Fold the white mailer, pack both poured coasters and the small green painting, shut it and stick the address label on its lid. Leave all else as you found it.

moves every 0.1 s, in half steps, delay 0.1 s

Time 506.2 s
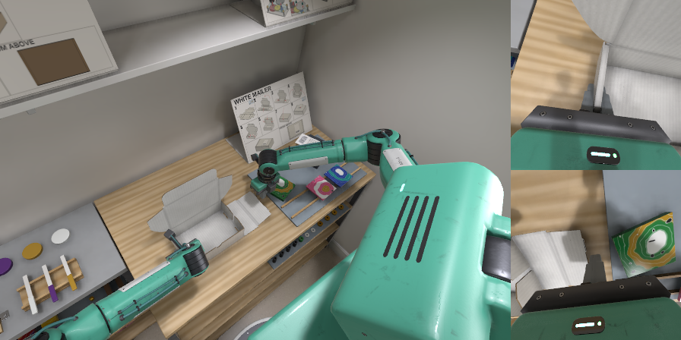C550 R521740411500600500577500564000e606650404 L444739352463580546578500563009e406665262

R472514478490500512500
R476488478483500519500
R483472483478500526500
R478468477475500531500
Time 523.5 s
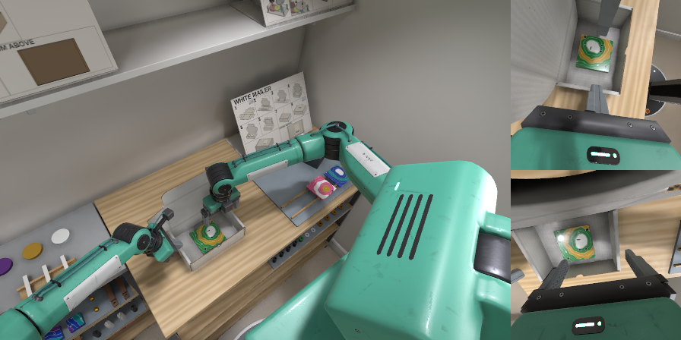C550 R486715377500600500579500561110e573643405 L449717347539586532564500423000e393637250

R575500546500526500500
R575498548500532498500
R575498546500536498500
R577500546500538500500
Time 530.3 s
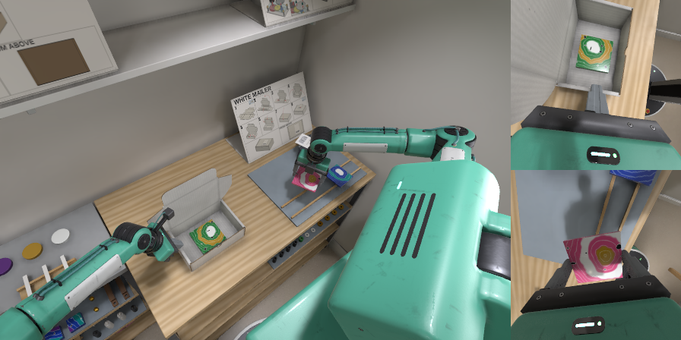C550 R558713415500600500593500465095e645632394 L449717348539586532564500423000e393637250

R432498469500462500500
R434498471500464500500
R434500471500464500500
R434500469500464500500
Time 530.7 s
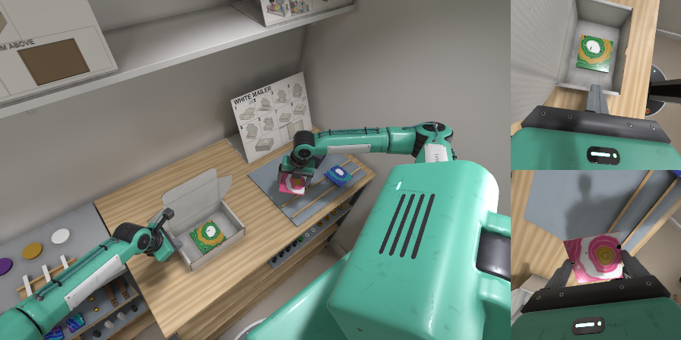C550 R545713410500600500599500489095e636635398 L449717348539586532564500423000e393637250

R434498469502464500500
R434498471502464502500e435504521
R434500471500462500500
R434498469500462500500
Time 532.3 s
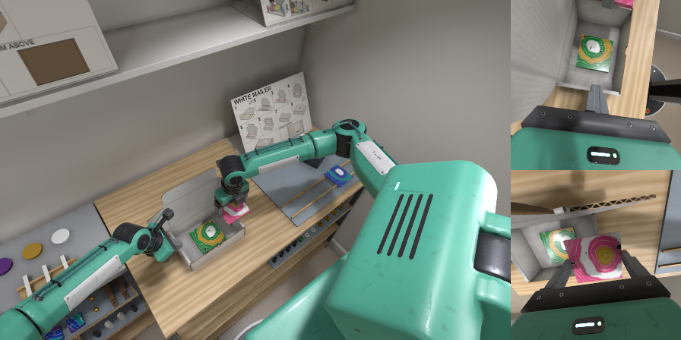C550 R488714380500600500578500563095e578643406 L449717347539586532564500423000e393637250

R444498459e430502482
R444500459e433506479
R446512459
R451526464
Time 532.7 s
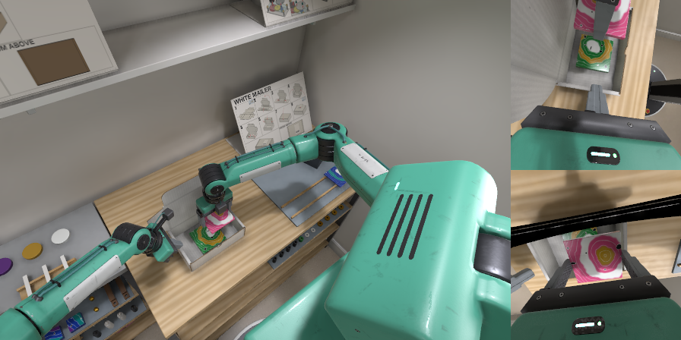C550 R474716370501600500578500563095e560645401 L449717347539586532564500423000e393637250

R468546477
R484560489
R497568494
R502566500e491530485
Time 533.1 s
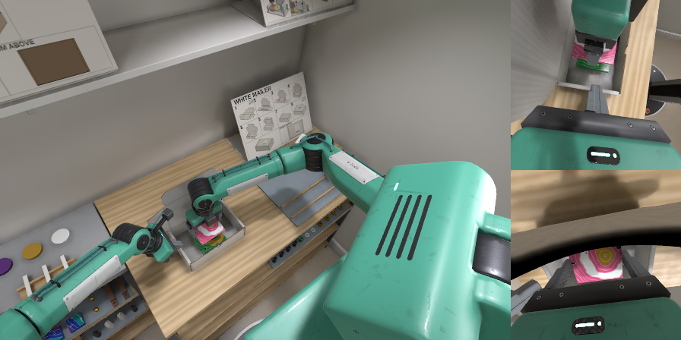C550 R468729367501600500578500563095e554652396 L449717347539586532564500423000e393637250

R504552499
R502534500
R502520500
R502512500500500500513
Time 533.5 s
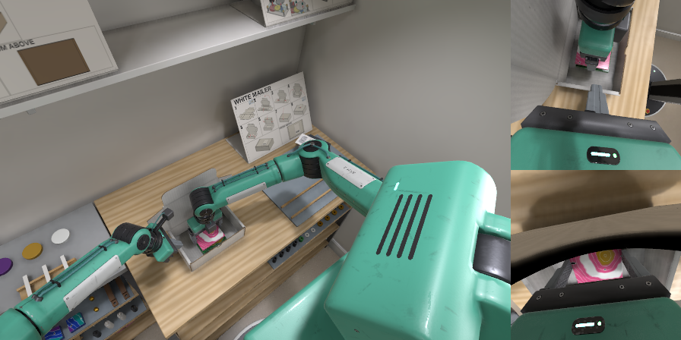C550 R468737367500600500578500563095e554656394 L449717347539586532564500423000e393637250

R504506499
hold
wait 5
R504498501
R506498501
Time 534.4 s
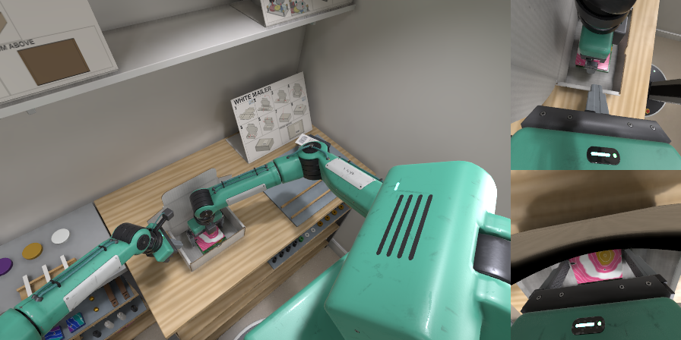C550 R469739367501600500578500563108e554657394 L449717347539586532564500423000e393637250

hold
hold
hold
R502448500
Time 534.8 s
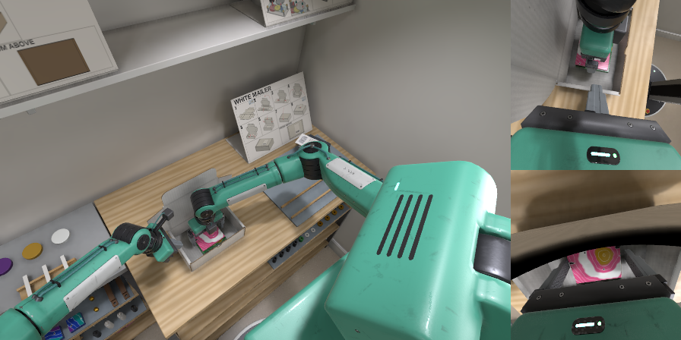C550 R469739367501600500578500563108e554657394 L449717347539586532564500423000e393637250

R506400501
R525390514e526442532
R549410528e549446536
R577446546500500500500e577464537
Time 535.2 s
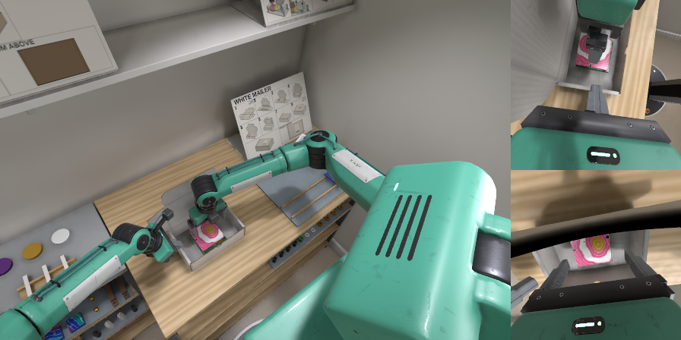C550 R474718370500600500578500563108e561646400 L449717347539586532564500423000e393637250

R595480559e597480534
R602496564e608488528
R602498564e607488520
R602500562e608488514
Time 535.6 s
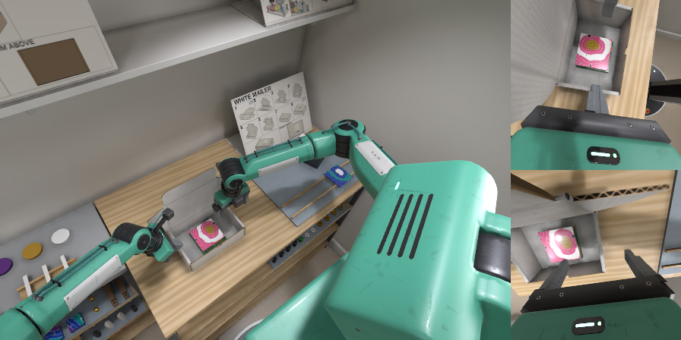C550 R495716383500600500578500563108e584642406 L449717348539586532564500423000e393637250

R604500561e609486508
R604498559500498498500e604486500
R604498559e603482495
R605500555500498500500e602480489
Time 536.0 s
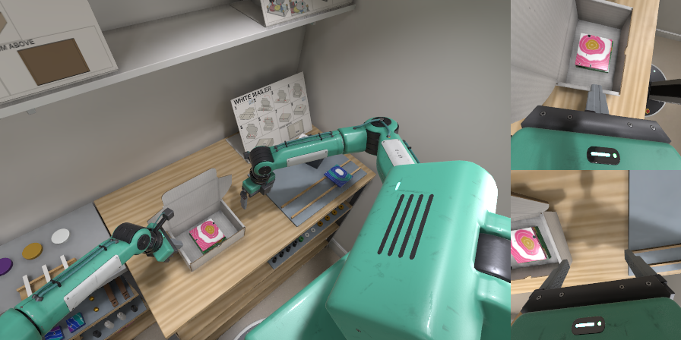C550 R518716397500600500577500564108e608639406 L449717347539586532564500423000e393637250

R607500555
R605500553
R605500553
R607500555500498498500
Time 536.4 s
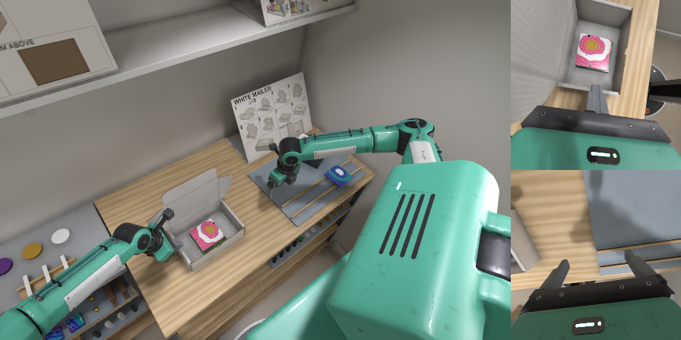C550 R541716409500600500576500564108e631635401 L449717348539586532564500423000e393637250

R605500553e576476469
R605500553500498500500
R605498553
R605500553
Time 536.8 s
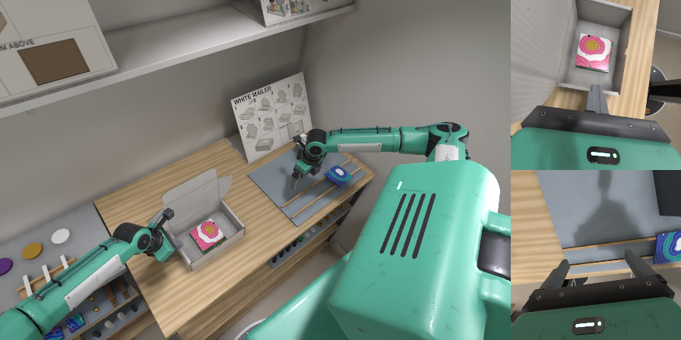C550 R562716419500600500575500566108e644631394 L449717348539586532564500423000e393637250

R605498555502498500500
R605498553
R606500553
R605500553
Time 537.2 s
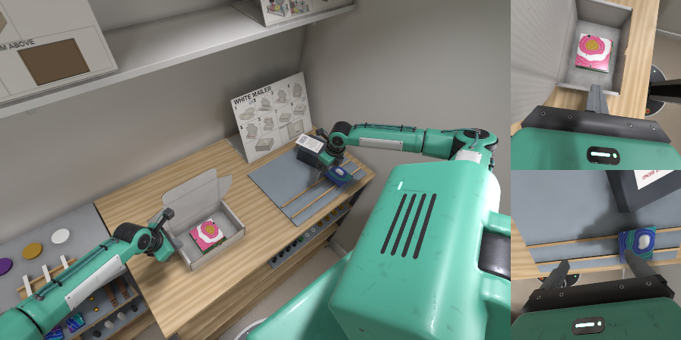C550 R588717433500600500575500567108e660627383 L449717348539586532564500423000e393637250

R598498550500498500500
R571498534
R542498519
R520496509
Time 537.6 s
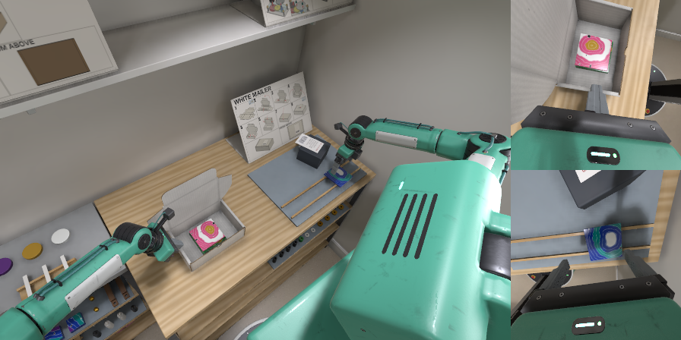C550 R604717441499600500574501567108e664626379 L449717348539586532564500423000e393637250

R511496504
hold
hold
hold
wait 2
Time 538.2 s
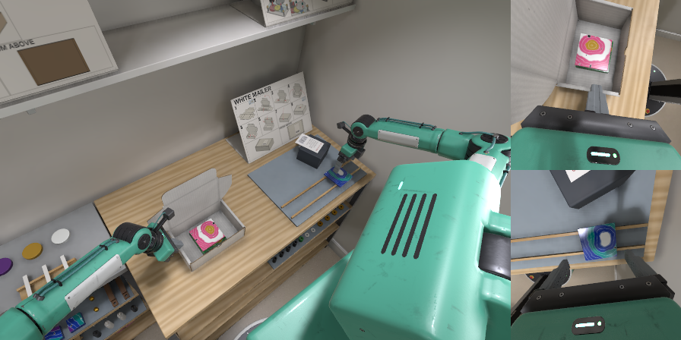C550 R606717442500600500574500567108e665626379 L449717348539586532564500423000e394637250

R497496494
R495496495
hold
hold
R503528506
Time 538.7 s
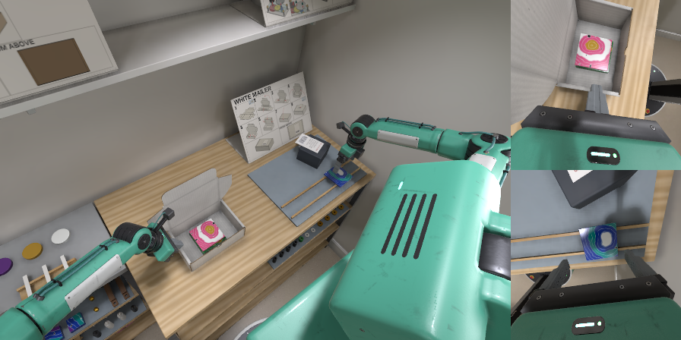C550 R605717442500600500574500567108e664626379 L449717348539586532564500423000e394637250

R504558513
R504570511e472516525
R501568504502500500500
R500552500
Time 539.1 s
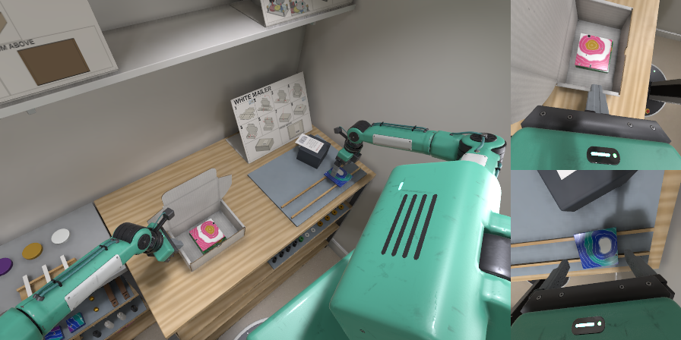C550 R606729444500600500574501567108e659629383 L449717348539586532564500423000e393637250

R501538496
R499524496
R500518498
R500510498
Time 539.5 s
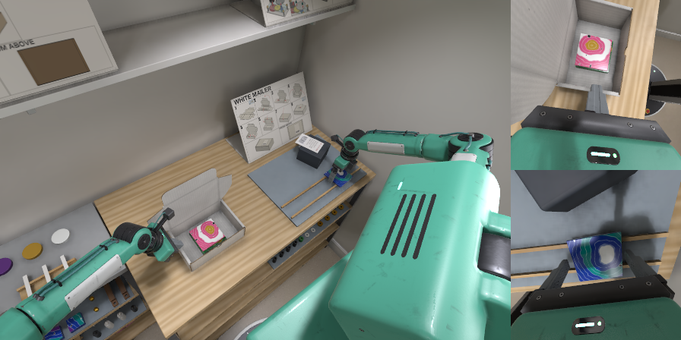C550 R606738444500600500574500567108e657632385 L449717348539586532564500423000e393637250

R500504498
hold
hold
R499496496500500500480
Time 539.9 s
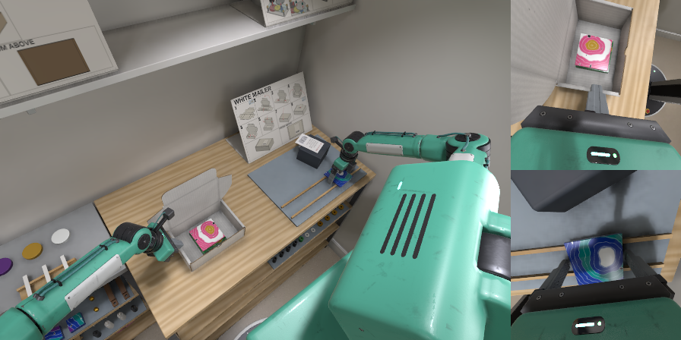C550 R606739444500600500574500567108e657632385 L449717348539586532564500423000e393637250

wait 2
R500498498
hold
R500498498500500500492
hold
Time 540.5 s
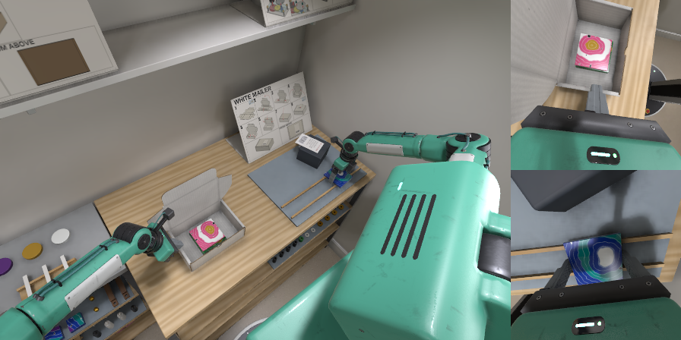C550 R606739444500600500574500567095e657632385 L449717348539586532564500423000e393637250

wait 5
R500446498
R497392496
R486374488
R465388476
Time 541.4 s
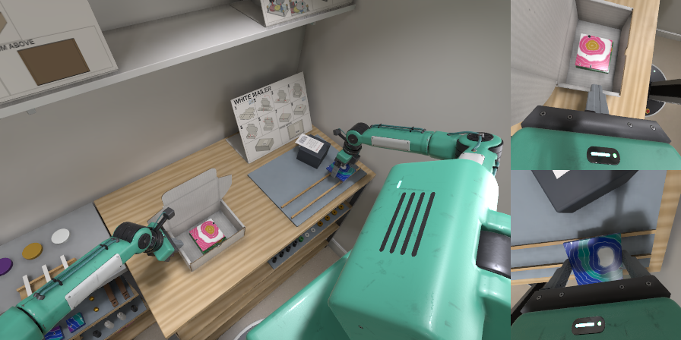C550 R604722443500600501574500567095e662627381 L449717348539586532564500423000e393637250

R430430461
R402472448e470504527
R387492442500502498500e458506538
R386498440e450510541
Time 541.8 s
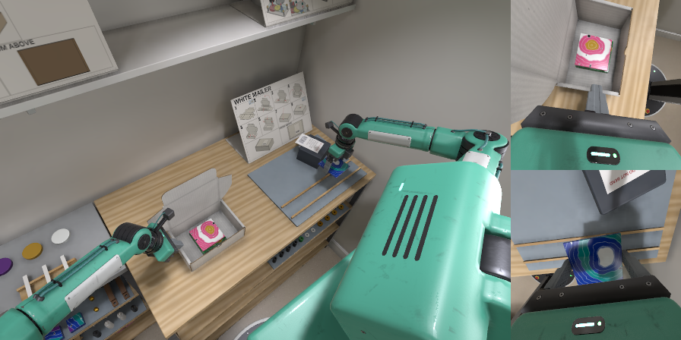C550 R585713434501600501575499567095e658626384 L449717348539586532564500423000e394637250

R388500436498502500500e444516542
R390498438e436518543
R388498438500502502500e429516545
R390500440
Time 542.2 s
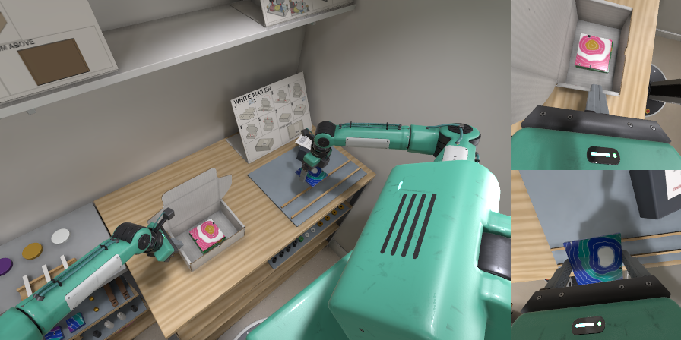C550 R561713421500600500576500565095e645630394 L449717348539586532564500423000e394637250

R390500440500502500500
R388500440500502500500
R388500440500502500500e401518537
R388500440e394516532
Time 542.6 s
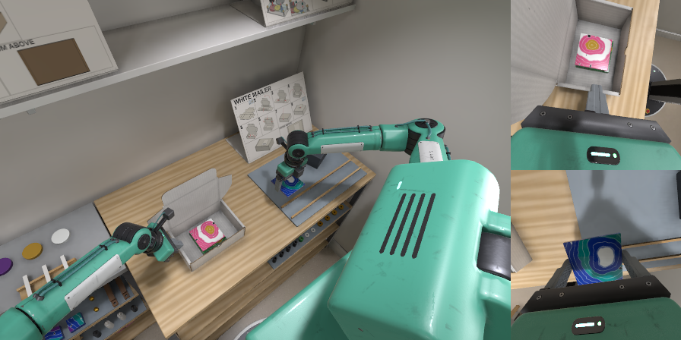C550 R539714410501600500577499564095e631634401 L449717348539586532564500423000e393637250

R390498440500502502500e391518525
R392498437
R393498433 L502498498
R397500430
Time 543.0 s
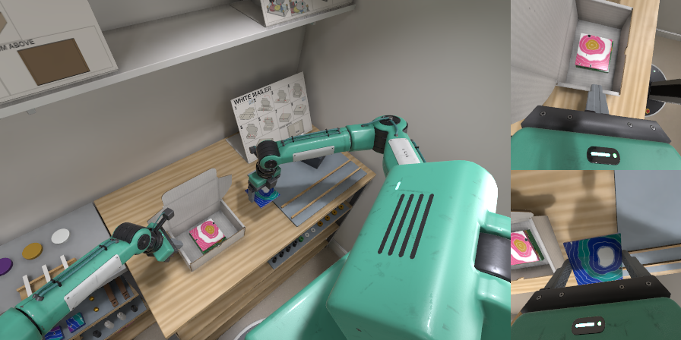C550 R514714397500600500577500563095e608638407 L449717348539586532564500423000e393637250

R398500428500500500500e386516497
R398500428e381512490
R398498428e381512482
R398502428e386518473
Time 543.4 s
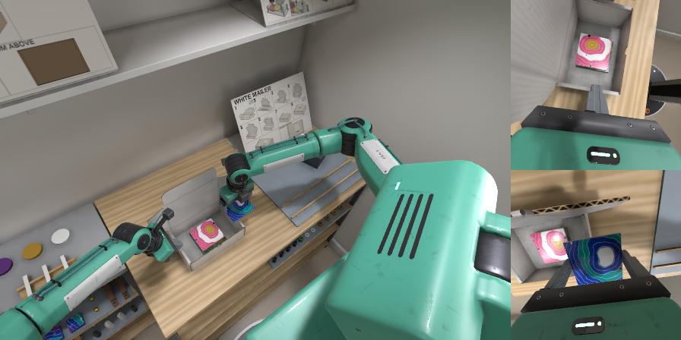C550 R488715380501600500578499563095e576642405 L449717347539586532564500423000e393637250

R403512429e388522464
R412530436e402528460
R442568459e435544463
R477598484e468554469
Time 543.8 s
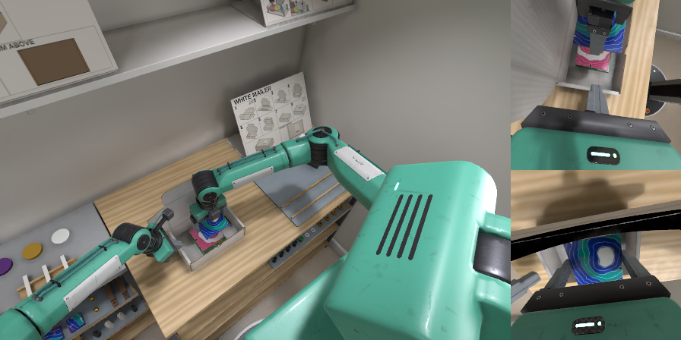C550 R469723367501600500578499563095e555649397 L449717347539586532564500423000e393637250

R499582496
R504546501
R505524503
R504514499500500500513
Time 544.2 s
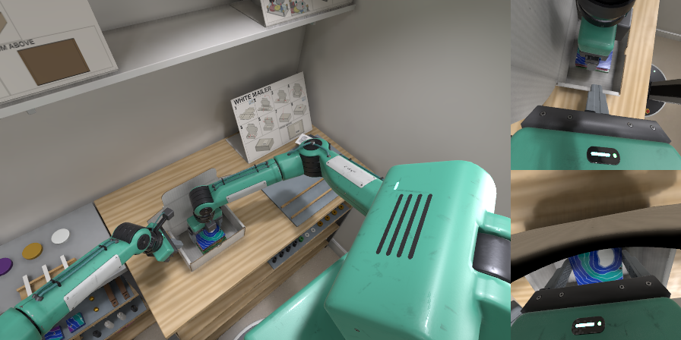C550 R469736367500600500578500563095e554655394 L449717347539586532564500423000e393637250

R504506499
hold
R502500502
hold
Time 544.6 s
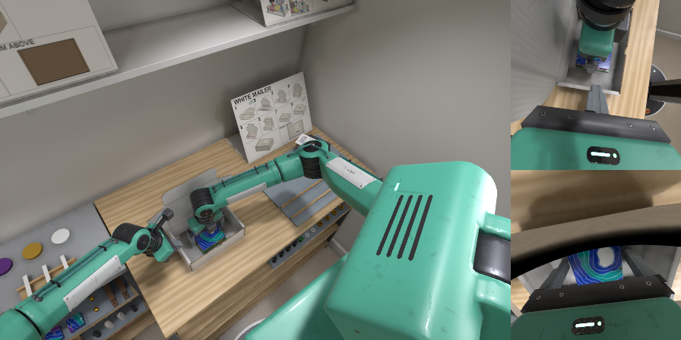C550 R469737367501600500577500563108e554656394 L449717347539586532564500423000e393637250

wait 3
R504498501
R506498501
hold
hold
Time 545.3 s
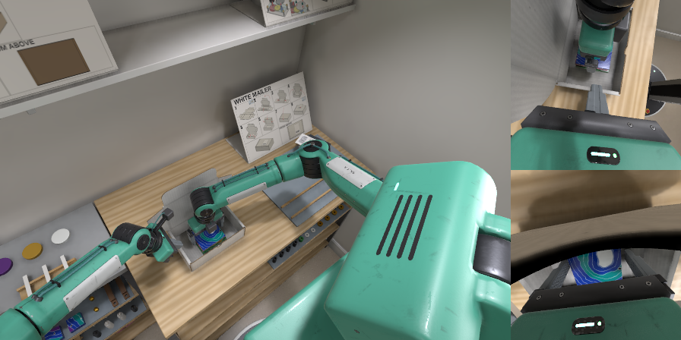C550 R469737367501600500578500563108e554656394 L449717347539586532564500423000e393637250

hold
R505464495
R509428490
R510414490e505456517
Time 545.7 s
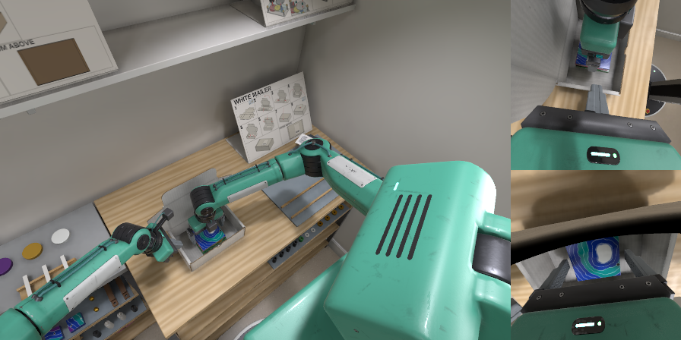C550 R470730366500600500578500563108e555653396 L449717347539586532564500423000e393637250

R512418488500498500500e503456516
R509416490500482500500e505456515
R507416493500462500460e498452513
R505416495500448498460
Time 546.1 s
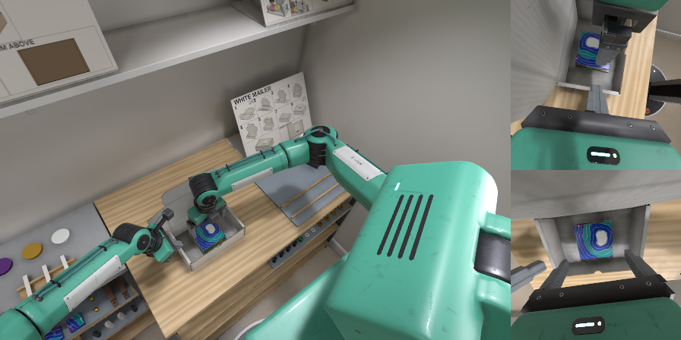C550 R471711364500600500568500574093e556642400 L449717347539586532564500423000e393637250

R505416495500442498460
R504416497500440498460
R504416499500440498460
R504416497500440500460
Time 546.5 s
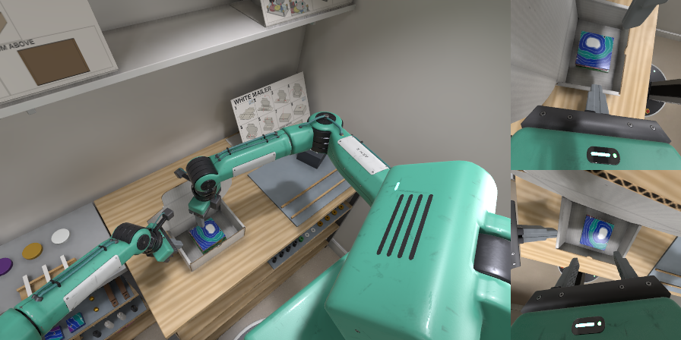C550 R471693364500600500528500596056e556631402 L449717347539586532564500423000e393637250

R504418497500440500460
R500416502500440498466e498450502
R497420507500440498500e496452501
R482436523500440500500e489466496
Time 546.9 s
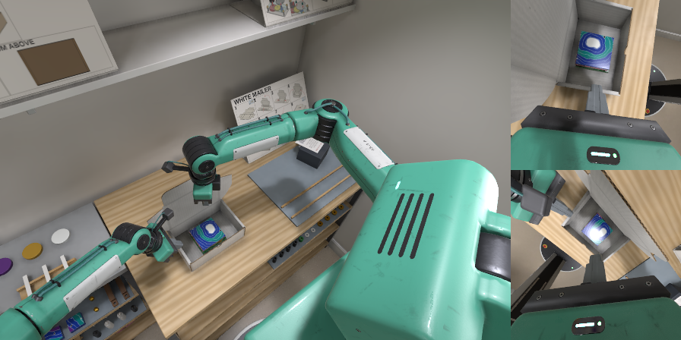C550 R471675365500600500482500598000e556621402 L449717347539586532564500423000e393636250

R467458542500440500500e480480491 L502500500
R457484554500440500500 L502508502e501502508
R455504556500444500500 L502520502500502500500
R467508544502464500500 L502524502
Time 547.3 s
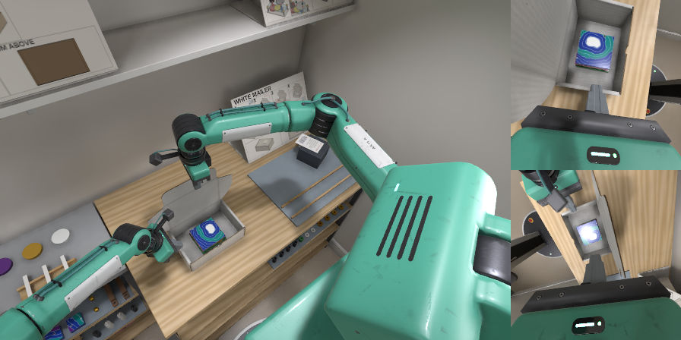C550 R462671376501600499441501581000e551618400 L449719348539586532564500423000e394637251

R480508528 L504526499
R490502514 L504522499500500502500
R497500507 L504522501
L504512501
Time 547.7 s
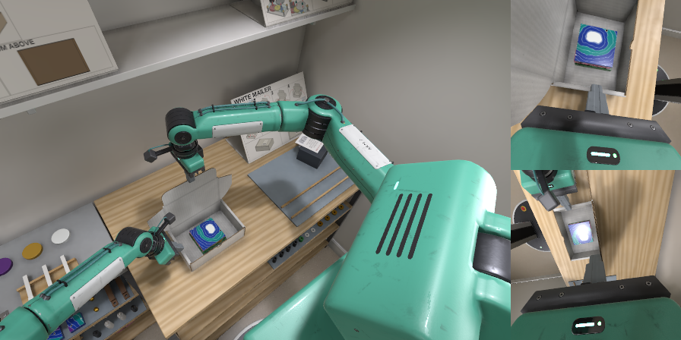C550 R458672380501600500437500578000e549619399 L449724348539586532563500422000e394640252

R502500502
hold
hold
R497512507
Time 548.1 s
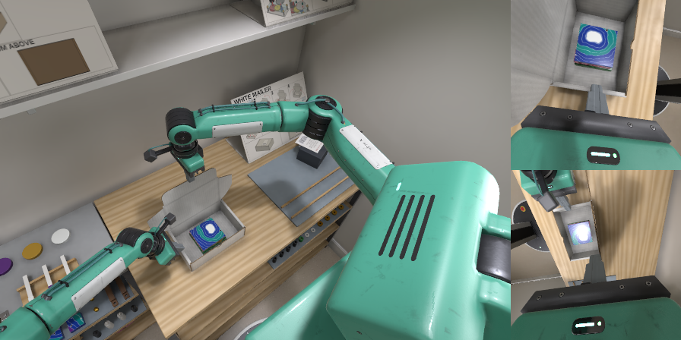C550 R458672380501600501437500578000e549619399 L449724348539586532563500422000e394640252

R496524511
R504520499498500500500
R516510485
R523514478
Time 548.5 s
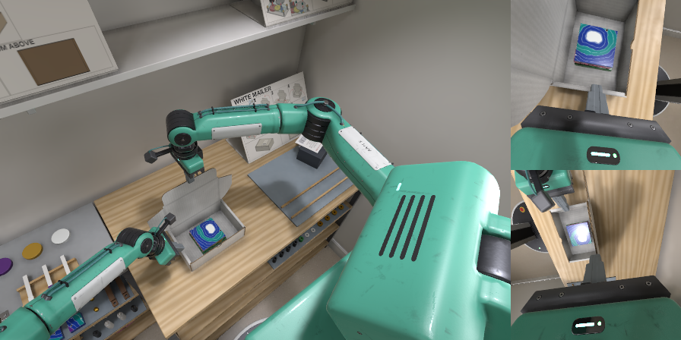C550 R458675380500600500437500578000e549620399 L449724348539586532563500422000e394640252

R524520476
R526530473
R526542473
R524558476
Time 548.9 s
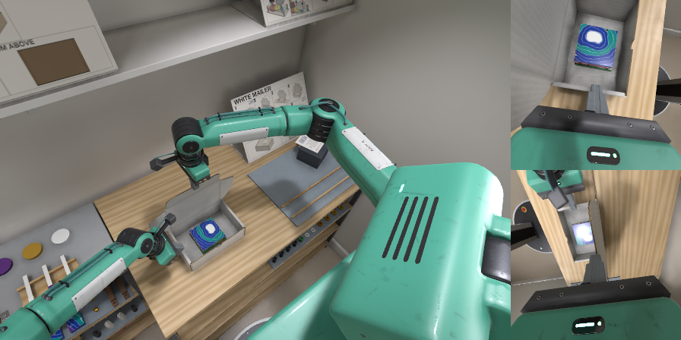C550 R463677374499600500437499578000e552622401 L449724348539586532563501423000e395640252

R519568481
R510566490e500528498
R504562497
R497554507
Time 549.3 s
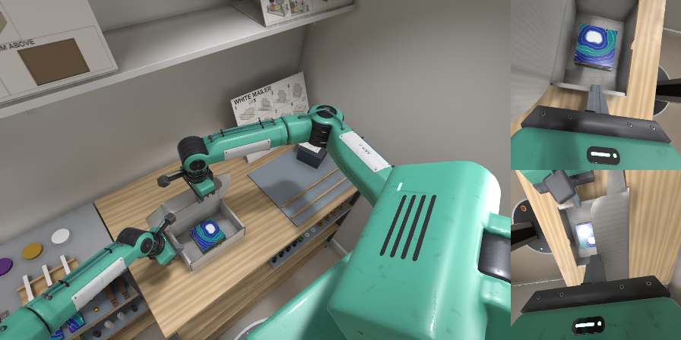C550 R465691371500600500437500578000e553629401 L449724348539586532563500422000e395640252

R494544511
R492532514
R497516507
R521492478
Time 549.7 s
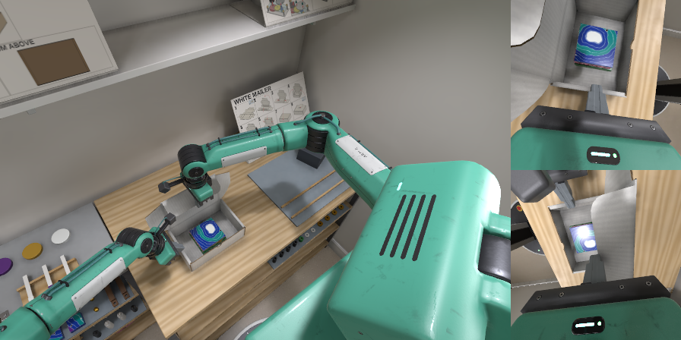C550 R464697373501600500437501578000e552633400 L449724348539586532563500422000e395640252

R545474458500500502500 L497504496
R564484485495500507500 L474484478498502500500
R577506525490500512500e599510534 L449460460
R583514547486502515500 L440436460498500498500
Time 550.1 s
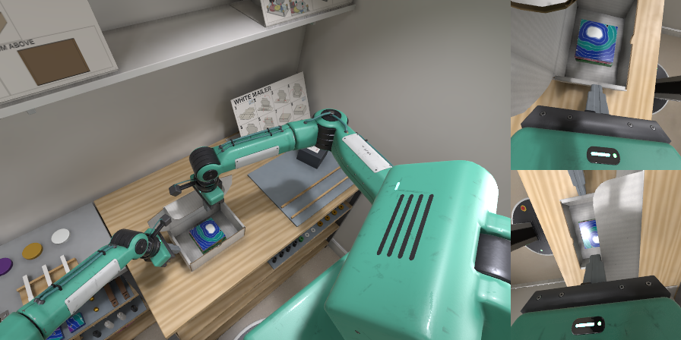C550 R474695370497600498437500578000e560632403 L444722345539587531563499422000e394639249

R581512549484500515500 L444428469498500498538e492462451
R578512552484500513500 L442432494498502498500
R575514556486502513500 L441442522
R569516561486502515500 L442460553498502498500
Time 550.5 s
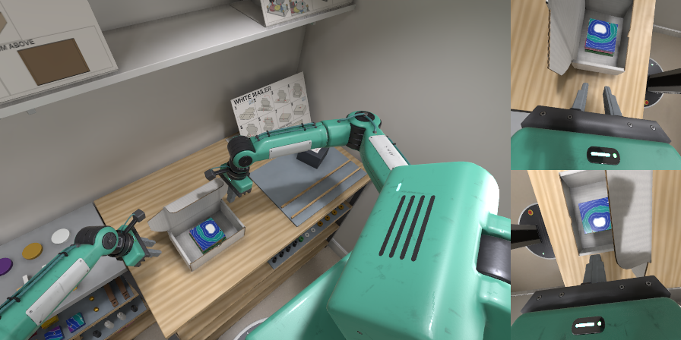C550 R493698382485598486438502578000e592637408 L429706342541586530562498422038e392631239

R564514564486500515534 L453476569
R549512571486500515500e574506491 L471486554e504500556
R525512575486500515500 L485492529
R486510571488502514500 L495496507
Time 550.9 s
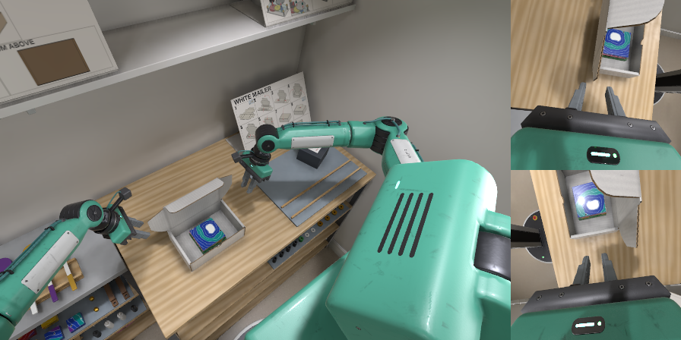C550 R503702398474593475438503578034e610639406 L422703354541587528562496421038e392631248

R451508567488502514500
R432506564488500512500
R431506561488500512500
R452506541493502509500e445510501
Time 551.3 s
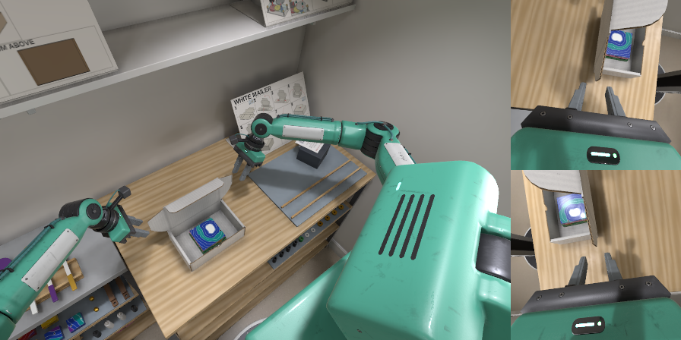C550 R490704413465587467438505578034e599645406 L421703354541586529562497421038e392631248

R477502520e468500501
R493496505 L504496497500500500500
hold
R502498498500500500500
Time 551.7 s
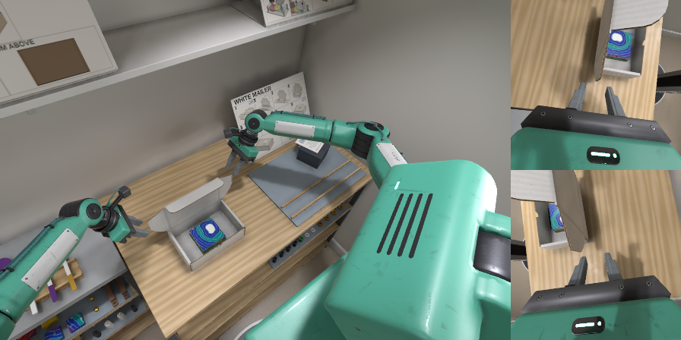C550 R487704416463587466438504579034e596644406 L421703354541586529562497421038e392631248

hold
L507500503
L536500520500498502500
L564500542503498504494
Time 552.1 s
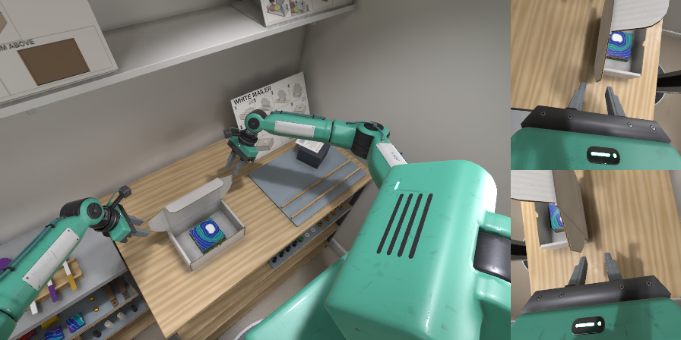C550 R487704416463587466438504578034e596644406 L424703356541587529562497422038e393631251

L574498552e511500563
L568498551502498500496e513498565
L549498538
R497498494 L528498522500500500472
